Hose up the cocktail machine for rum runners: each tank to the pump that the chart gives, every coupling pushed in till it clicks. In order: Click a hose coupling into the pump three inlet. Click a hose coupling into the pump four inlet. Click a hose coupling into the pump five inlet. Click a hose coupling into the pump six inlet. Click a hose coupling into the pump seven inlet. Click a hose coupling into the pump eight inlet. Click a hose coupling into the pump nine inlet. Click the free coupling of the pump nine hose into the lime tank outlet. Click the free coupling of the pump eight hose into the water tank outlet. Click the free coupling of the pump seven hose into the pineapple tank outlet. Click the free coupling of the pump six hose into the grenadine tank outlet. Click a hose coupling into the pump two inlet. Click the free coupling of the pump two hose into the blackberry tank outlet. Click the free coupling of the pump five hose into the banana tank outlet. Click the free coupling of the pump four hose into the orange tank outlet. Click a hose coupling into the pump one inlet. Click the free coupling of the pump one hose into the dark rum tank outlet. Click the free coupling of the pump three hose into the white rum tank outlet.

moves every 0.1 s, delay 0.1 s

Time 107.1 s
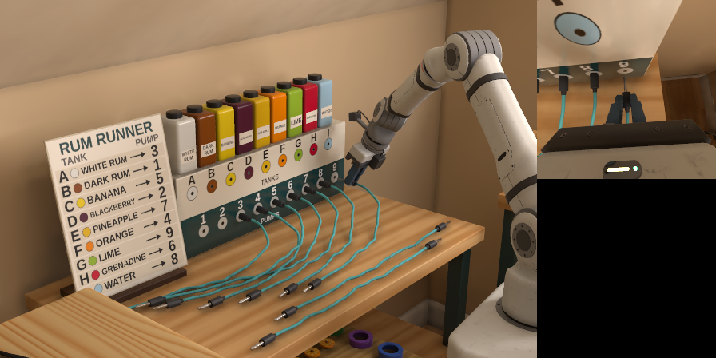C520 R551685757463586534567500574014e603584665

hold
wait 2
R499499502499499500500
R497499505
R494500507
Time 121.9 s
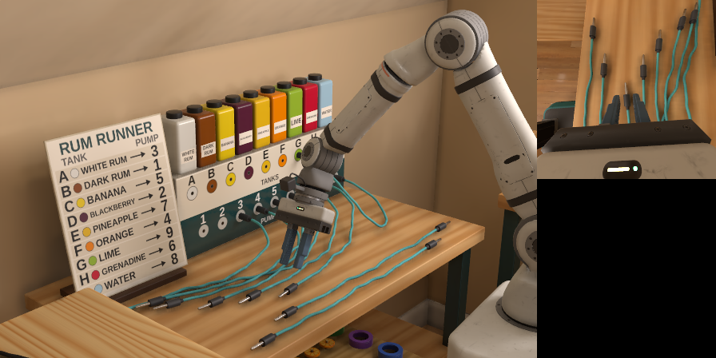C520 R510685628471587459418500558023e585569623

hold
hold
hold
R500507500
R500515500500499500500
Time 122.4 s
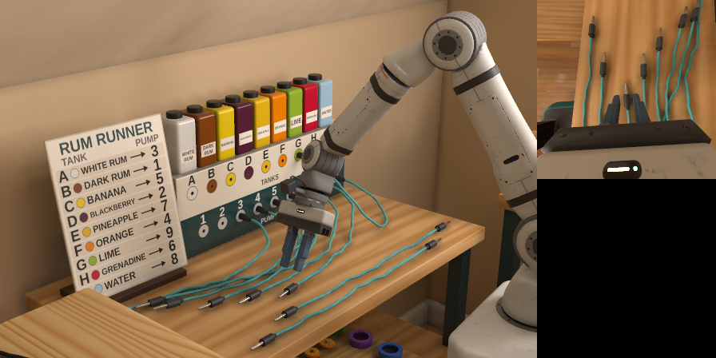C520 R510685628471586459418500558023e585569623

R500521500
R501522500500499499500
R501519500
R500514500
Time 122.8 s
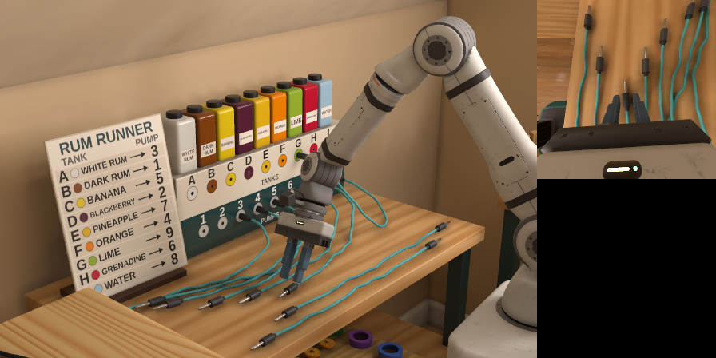C520 R510693628472587459418500557023e580572625

hold
hold
hold
R500500500
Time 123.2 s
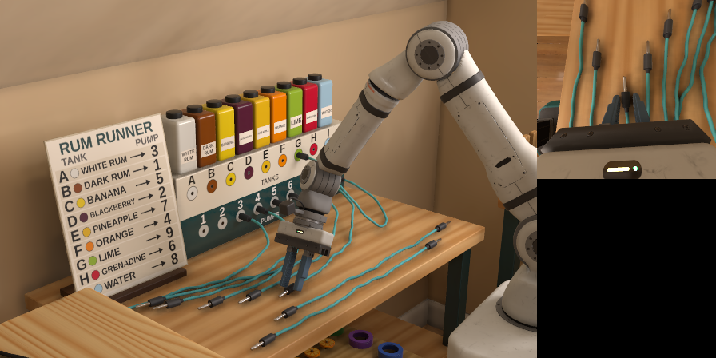C520 R510697628472587459418500557023e578574626

R500500500500500500477
hold
hold
hold
hold
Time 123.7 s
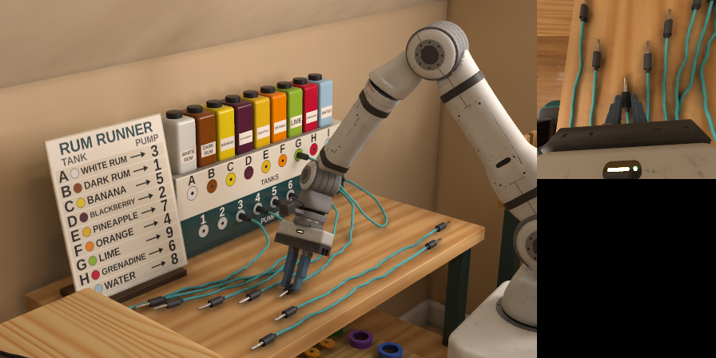C520 R510697628472587459418500557015e578574626

hold
R500498500
R500487500500501500500
R500473501500503500500
R501458504500507500500
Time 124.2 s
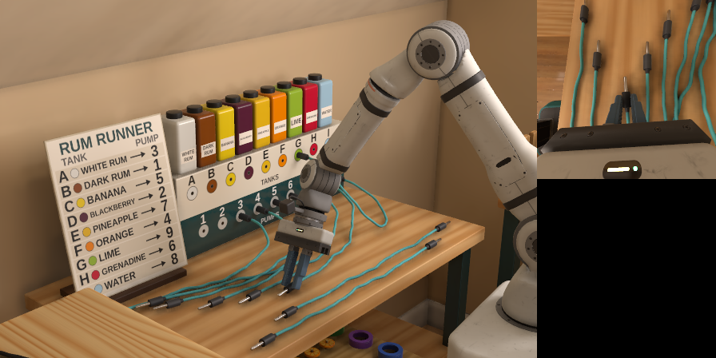C520 R510695629472587459418500557015e579573626

R503450511500513500500
R509452528500519500500
R517461546500523500500
R522472560500525500500
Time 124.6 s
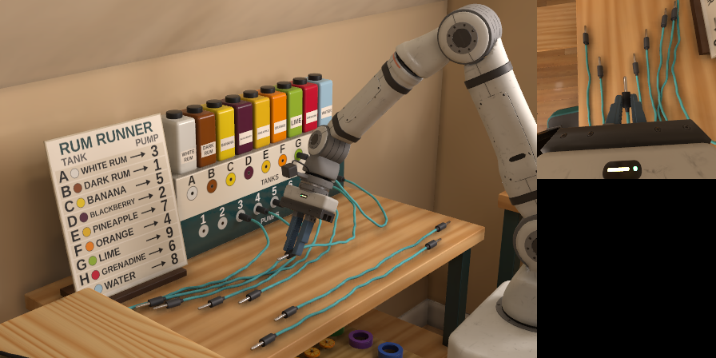C520 R511676634465587465429500571015e593564621

R523480565500525500500
R524483566501526500500
R525484567501526500500
R526483567501526500500
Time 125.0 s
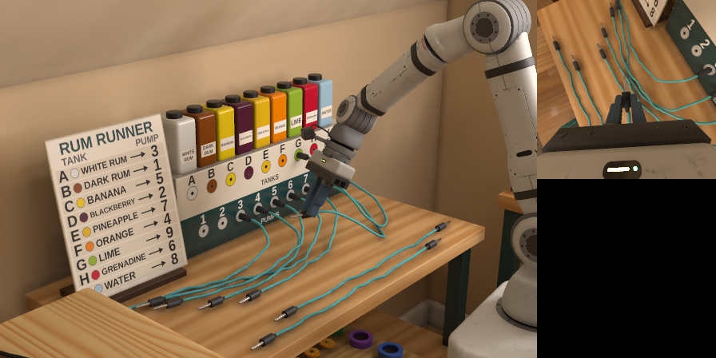C520 R521666660454586479460500591015e604561623

R525483568500526500500
R525484568501526499500
R526484568501526499500
R527484568501526500500
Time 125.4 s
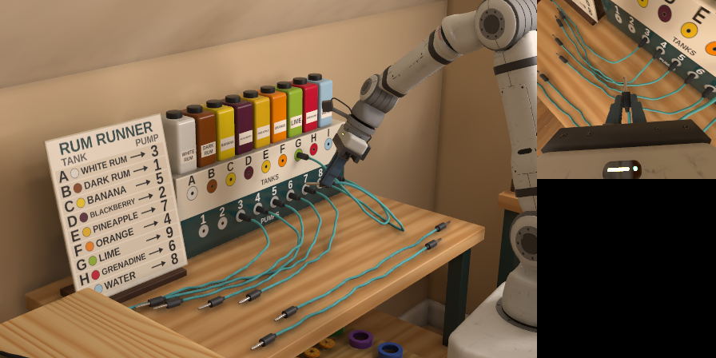C520 R532659688450586498496501600015e610561627

R527485569501526500500
R527488569500526499500
R527493569500526499500
R525499569501526500500
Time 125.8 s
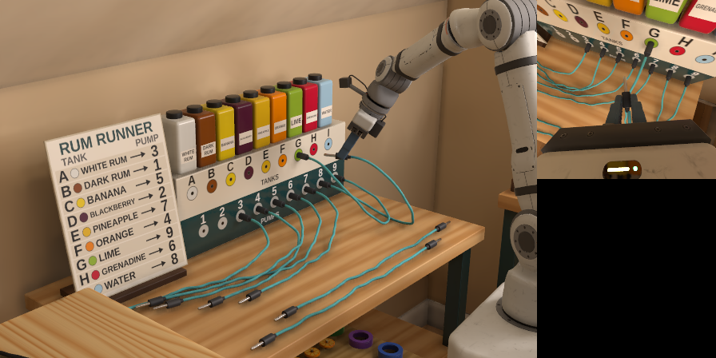C520 R543652717453587516533501594015e611563634

R520505566501524500500
R507513555501519500500
R494520542501512500500
R488520526501506499500
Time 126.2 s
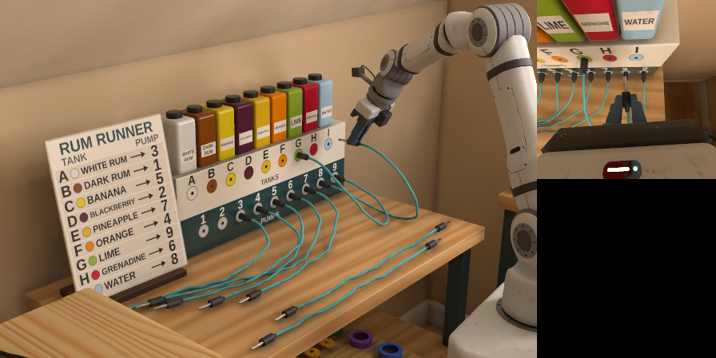C520 R551653743460587530562501578015e609569647

R489516515501503500500
R494508506501501500500
hold
hold
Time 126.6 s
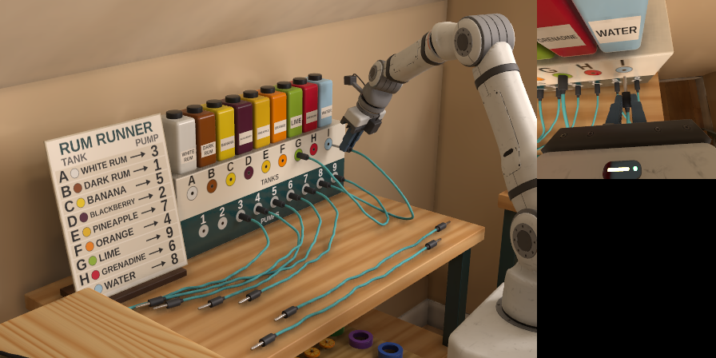C520 R547660751463586534567500574015e605574653

hold
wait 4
R498499502
R495499505
R492499507
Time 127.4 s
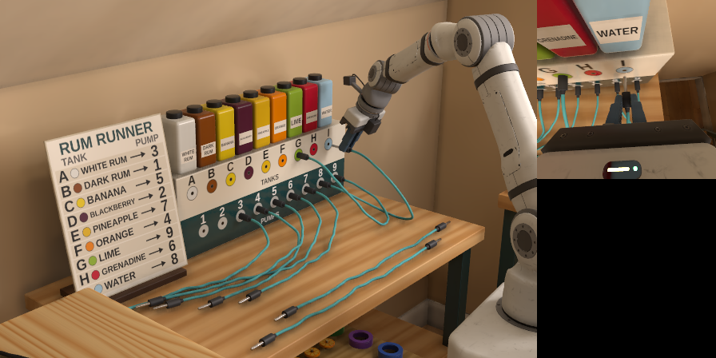C520 R547660751463586534567500574015e605575654

R491500508
R491500509
R490500509
R490500509
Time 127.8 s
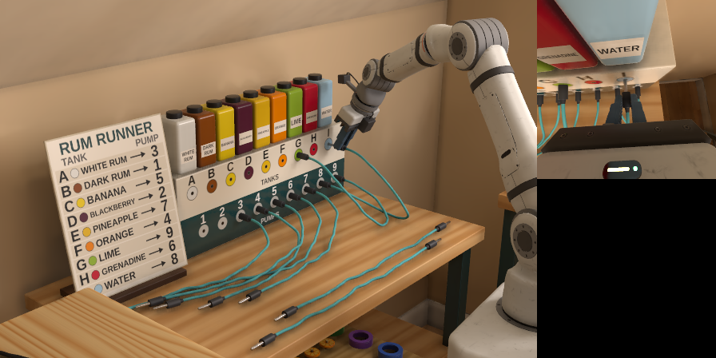C520 R543660754463586533567500575015e603577656

R488500511
R489500510
R487500512
hold
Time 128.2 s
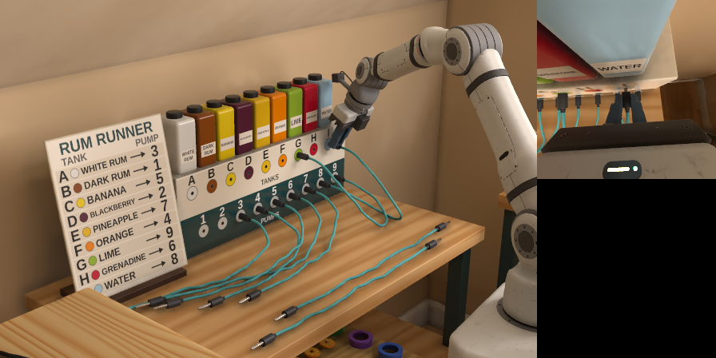C520 R540660757464587532567500575015e600580659

hold
R497500502
R500500500
R501500499
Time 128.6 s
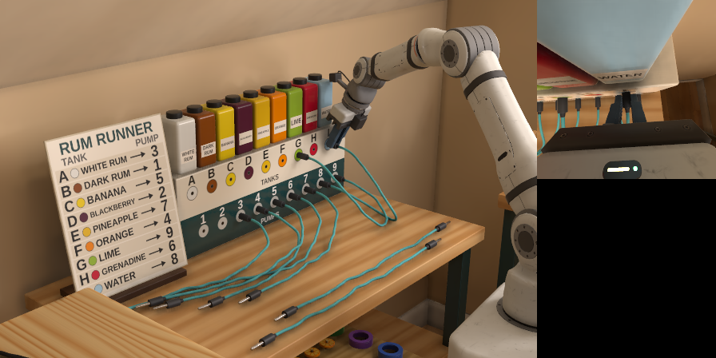C520 R539660758464587532567500575015e600581660

hold
hold
R500499499500500500510
R500499499500500500508
hold
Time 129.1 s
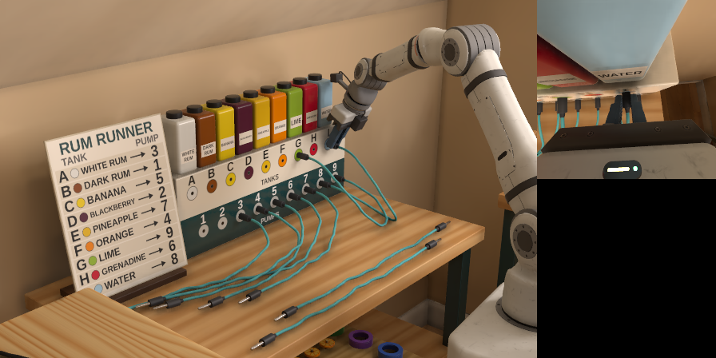C520 R539660758463587533567500574015e600580659

hold
R501498500
R503488498
R505476493500499500500
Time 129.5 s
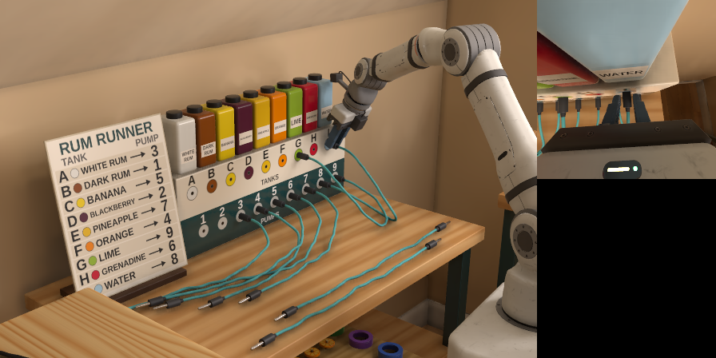C520 R539659758463587533567500574023e600580659

R503467480500496500500
R499469466500492500500
R488481450500485500500
R479496439500480500500
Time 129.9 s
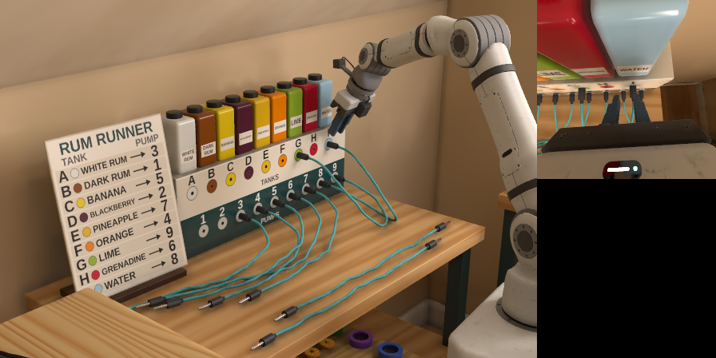C520 R540648750461586531562500578023e604574652

R473507435499478500500
R472510434499478500500
R472512434499478500500
R472513435500477500500
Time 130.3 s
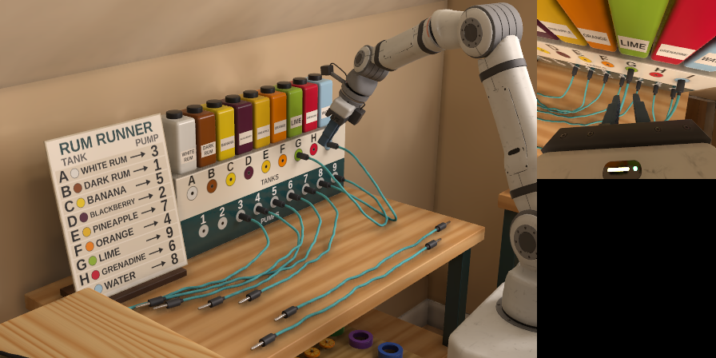C520 R530649723453587519536500593023e605567639

R473515435500477500500
R473517435499478500500
R473517435499478500500
R474517435499478500500
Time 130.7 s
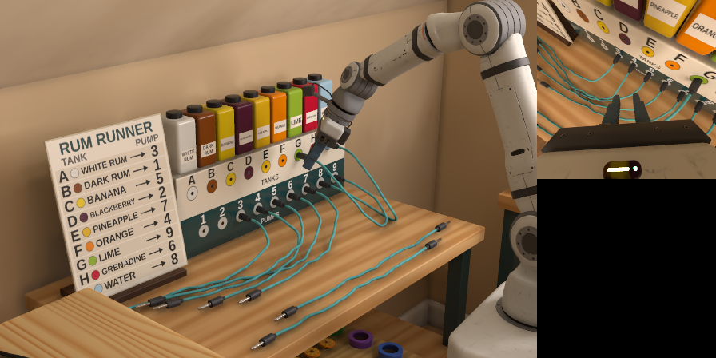C520 R519655696450587503505499600023e603564631

R474518435499478500500
R474518435499477500500
R474518436499477500500
R475517436499478500500
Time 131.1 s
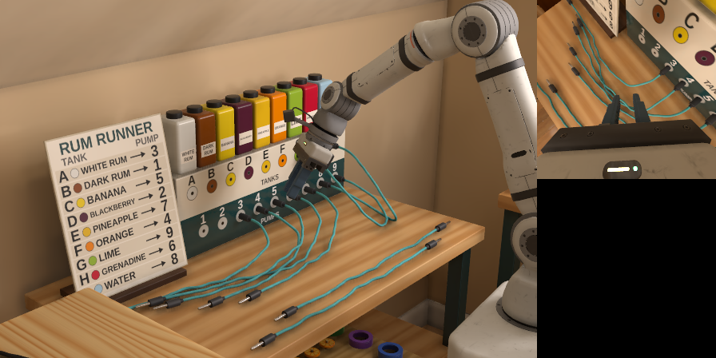C520 R508662669452587487473499596023e598564626

R475517435499478501500
R475517436500478501500
R476519439500479500500
R477521443500480500500
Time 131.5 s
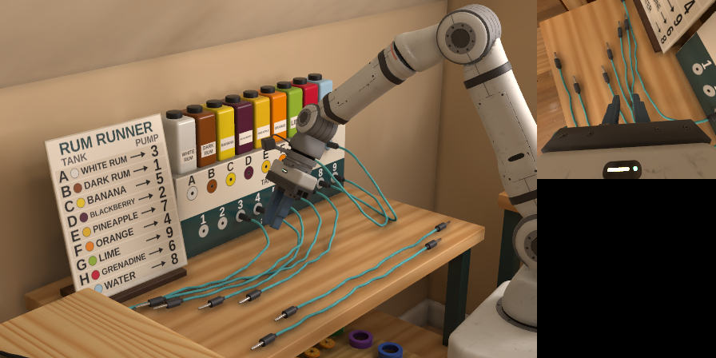C520 R498669642458587473444499583023e590566622

R483527456499485500500
R489530470499490500500
R494526485499494500500
R497519494
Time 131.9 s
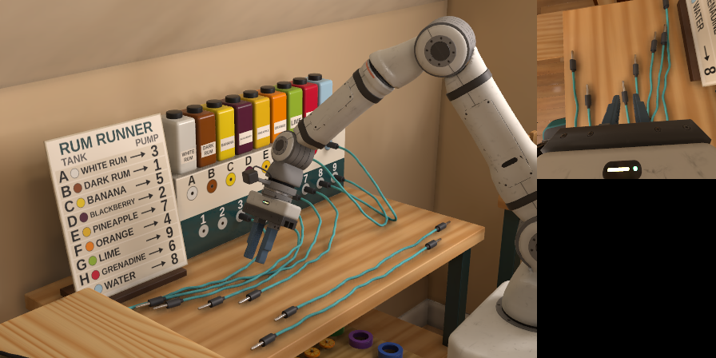C520 R491680623466587464427500568023e579571619

R500510499
hold
hold
hold
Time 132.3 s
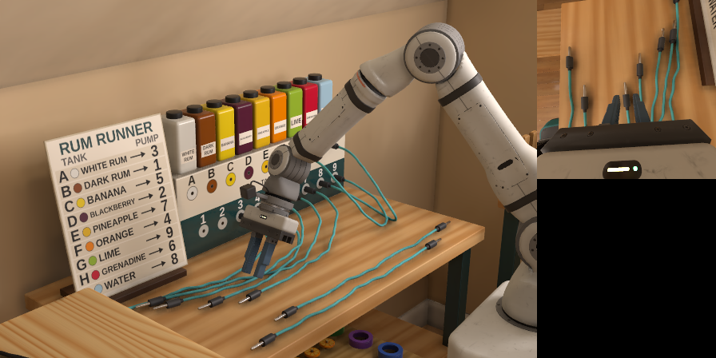C520 R490685621467586463426500567023e575574620

hold
R500507500501499500500
R501515499
R501522499500499500500
R501522499500498500500
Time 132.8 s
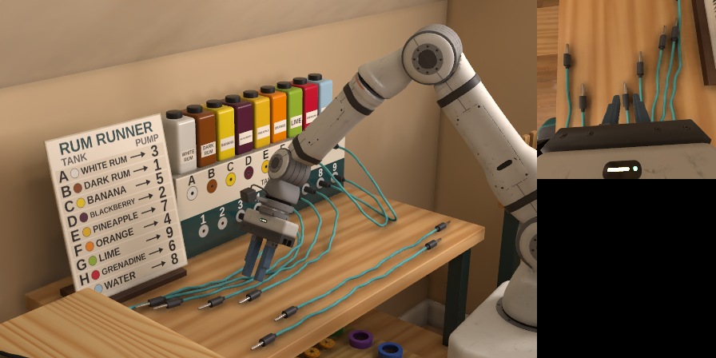C520 R490688621467587463425500566023e574575620

R501519500
R501514500
R501507500
R500502500
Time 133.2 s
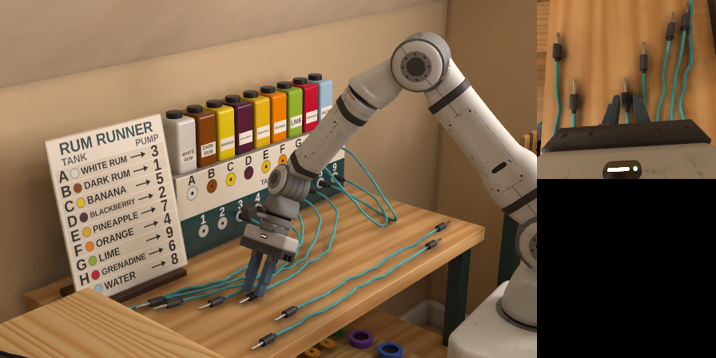C520 R490696621468587462424500565023e570578621

hold
hold
R500500500500500500477
hold
hold
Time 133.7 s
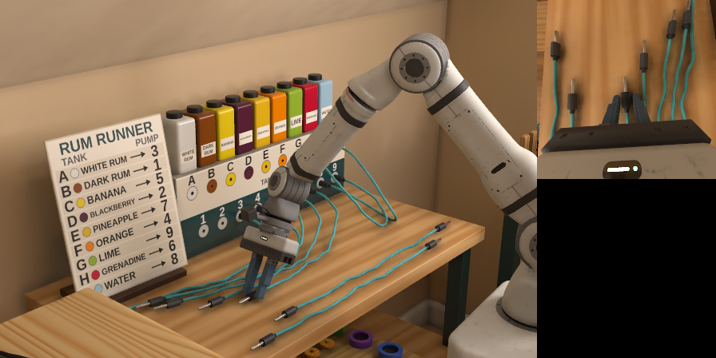C520 R490697621468587462424500565020e569579622

hold
hold
hold
R500493500500501500500
R500483500
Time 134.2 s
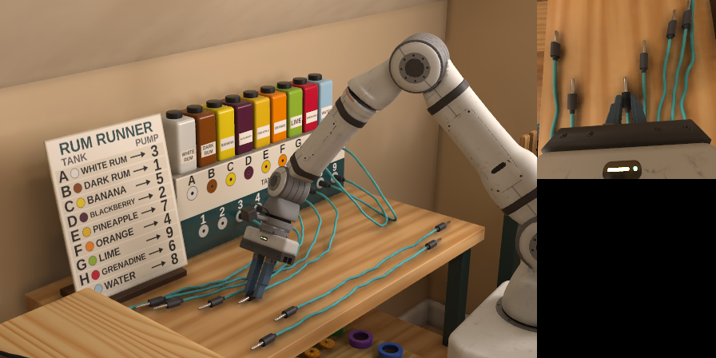C520 R490697621468587462424500565015e569579622

R500469501500505500500
R500458504500511500500
R503454514500518500500
R507455531500526500500
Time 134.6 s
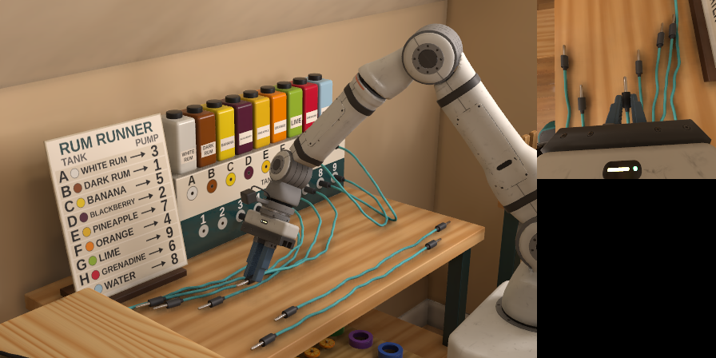C520 R490685622465587465430500571015e576573619

R512463547500531500500
R516473557500532500500
R518480561500532500500
R518482563501532500500
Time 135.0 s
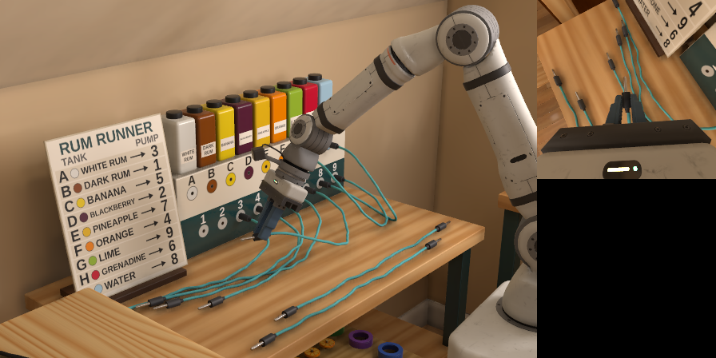C520 R495670639453586482464500593015e590565618

R519482564501532499500
R520483564501532499500
R520483564501532500500
R520483563501532500500
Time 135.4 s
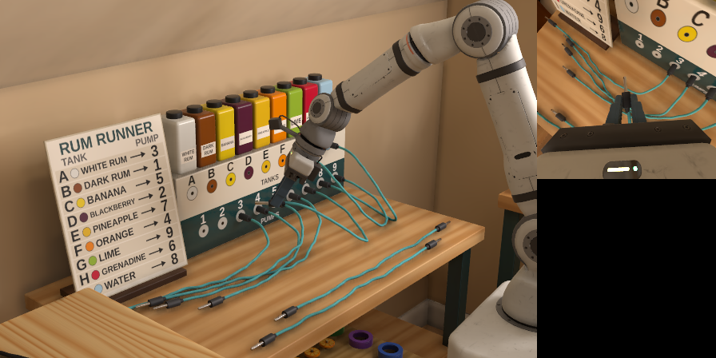C520 R503662666450587505510500600015e598562620

R518485563500531500500
R515489562500530500500
R507497554501525499500
R496506542501518499500
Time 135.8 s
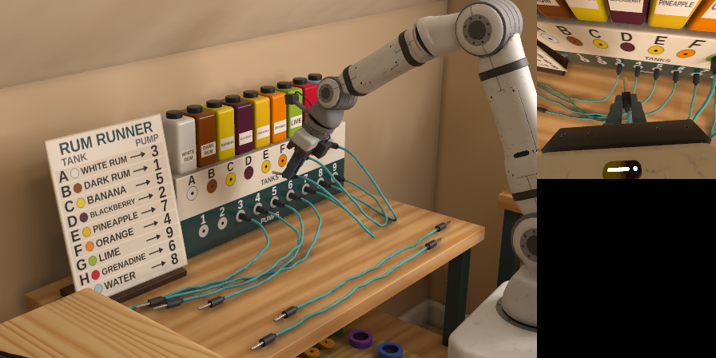C520 R510656692457587525552501585015e600563625

R489512529501511499500
R489513519
R492508509
hold
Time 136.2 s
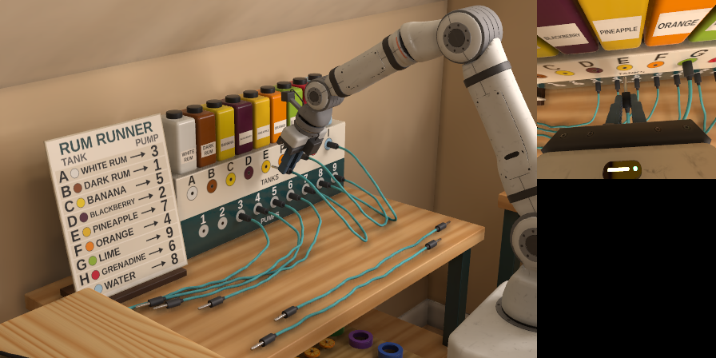C520 R508659705463587533567500574015e593568632

R499501500
hold
hold
hold
R499500502
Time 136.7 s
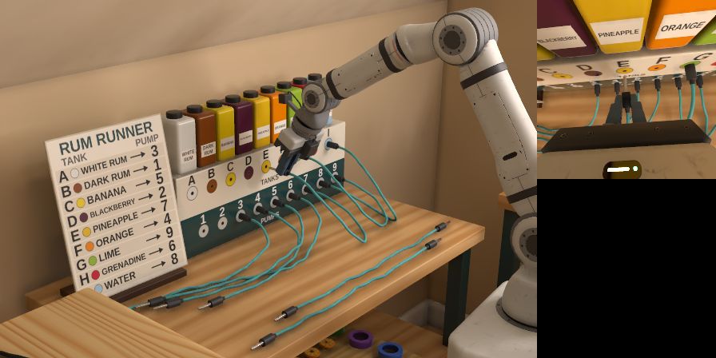C520 R506660706463587533567500575015e592569633

R496500505
R494500507
R492500508
R491500508
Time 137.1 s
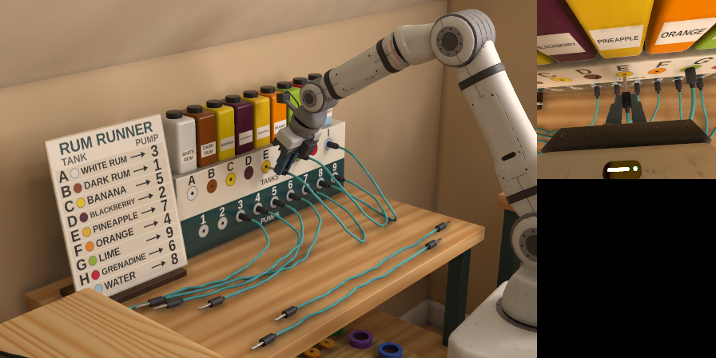C520 R505660708463587533567500575015e590570634

R490499509
R490500509500501501500
R489500510
R489499510501500501500
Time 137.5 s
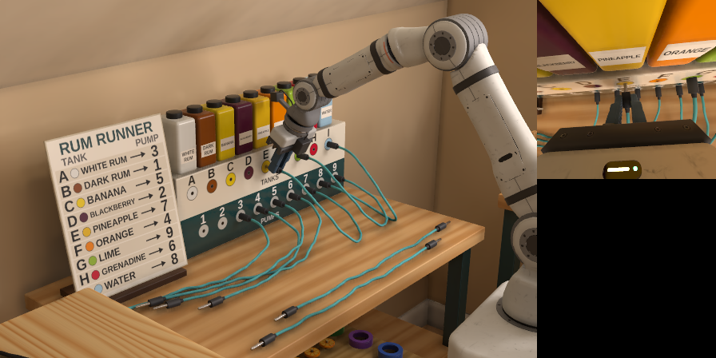C520 R501660711463587533567500574015e587572637

R487499512
R488499511
hold
R498499502
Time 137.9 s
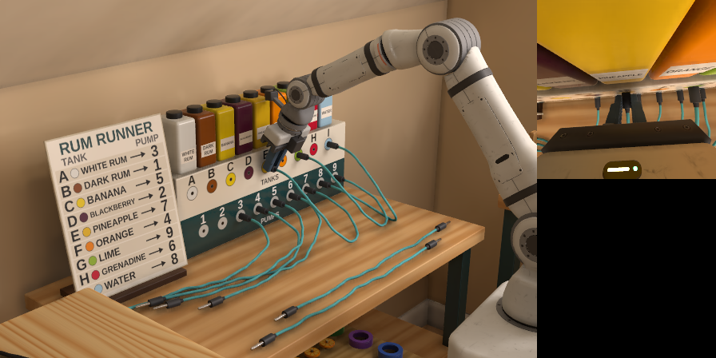C520 R499660713464587532567500574015e585575639

R501499500
R502499499
hold
hold
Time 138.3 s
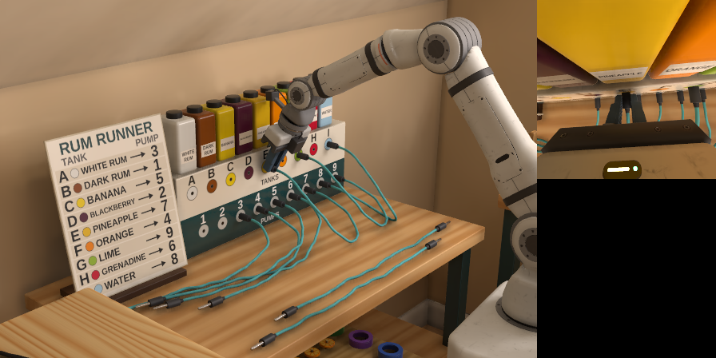C520 R499660713463587533567500574015e586574638

R501499500
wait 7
R500499500500500500510
R500499500500500500508
hold
hold
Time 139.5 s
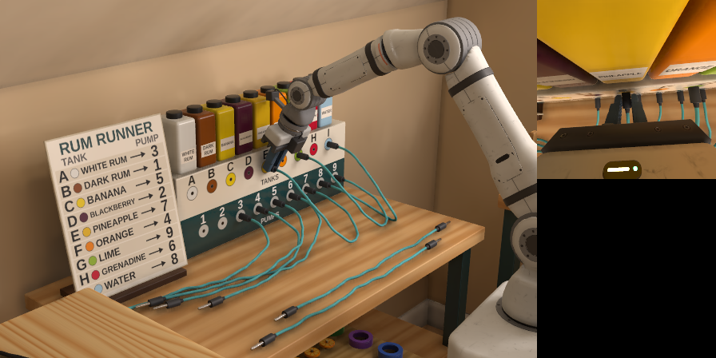C520 R499660713463587533567500574021e586574638

hold
R502493498
R505481495
R505471483500496500500
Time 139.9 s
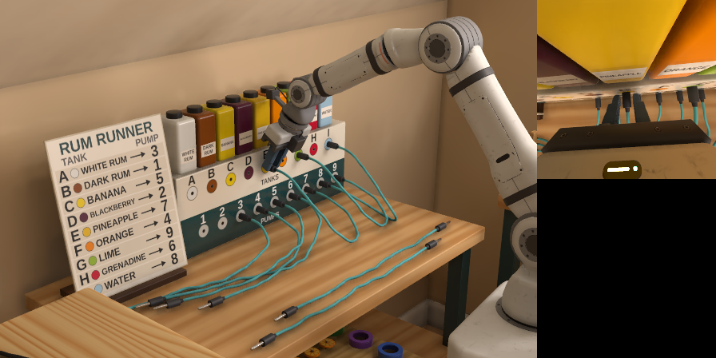C520 R499658713463587533567500574023e586573638

R502469469500491500500
R494482453500483500500
R485501441500476500500
R478516435500472500500
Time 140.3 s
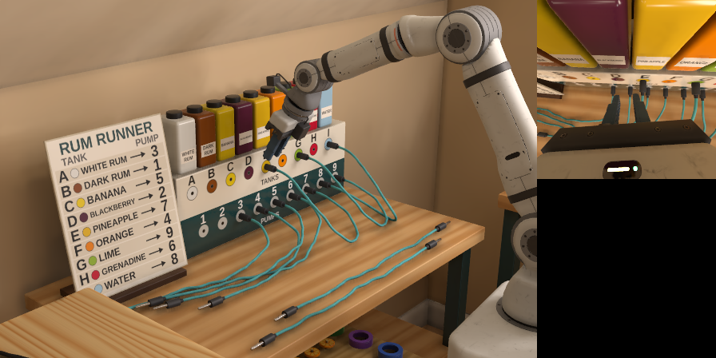C520 R499649698457586527553500585023e592567630

R476521433499471500500
R477521433499471500500
R477521434499471500500
R477522433499471500500
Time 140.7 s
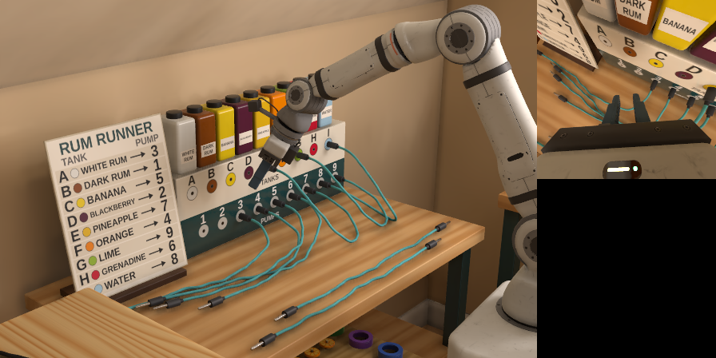C520 R489657670450587507514500599023e591566624

R477523433499470500500
R478522433500470500500
R478522434500471500500
R479523435499471500500
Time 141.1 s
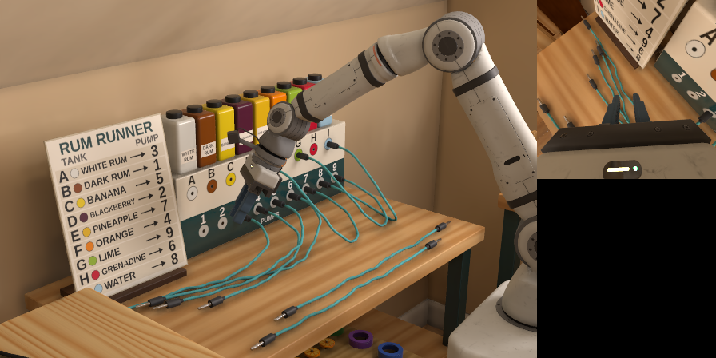C520 R480666642452587487472499596023e584569620

R480525438499472500500
R484528448499476500500
R489531462499483500500
R493529479499490500500
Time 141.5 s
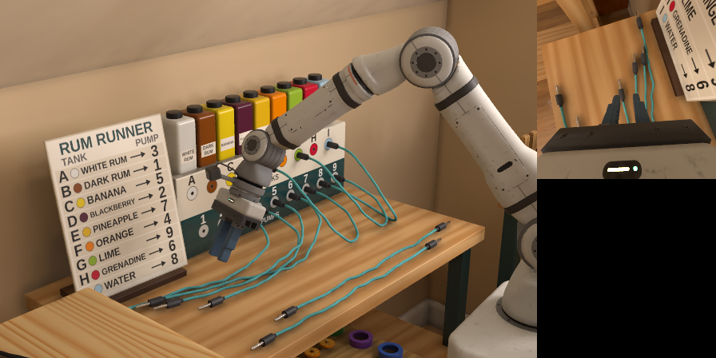C520 R473677618461587470439500579023e572575616

R497523491
R499514498
hold
R500500500500499500500
